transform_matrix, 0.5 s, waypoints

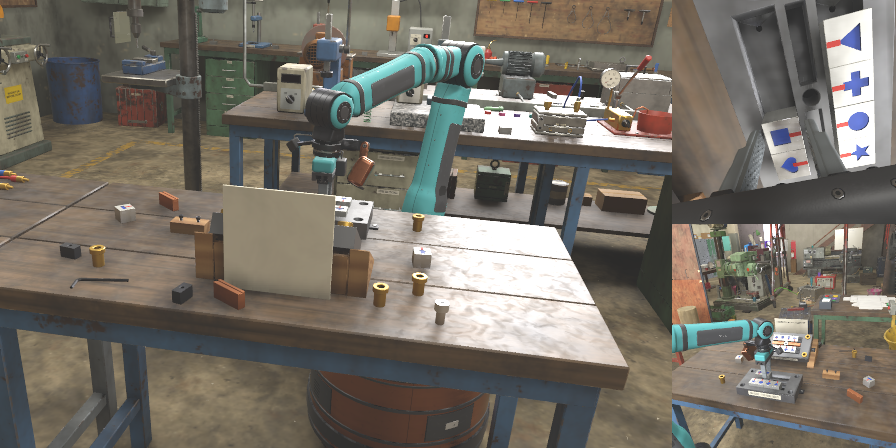R 424 -136 59, 0 0 -100, -98 -20 0, 43. Base. Camera 1651 324 524, -88 -31 -36, -35 94 5
matrix: 0.203 -0.979 -0.004 0.424 -0.979 -0.203 -0.001 -0.136 0.000 0.004 -1.000 0.059; gripper: 0.043
base: 0.000 0.000 0.000

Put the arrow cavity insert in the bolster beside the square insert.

matrix: 0.221 -0.975 -0.004 0.448 -0.975 -0.221 -0.001 -0.070 0.000 0.004 -1.000 0.094; gripper: 0.052
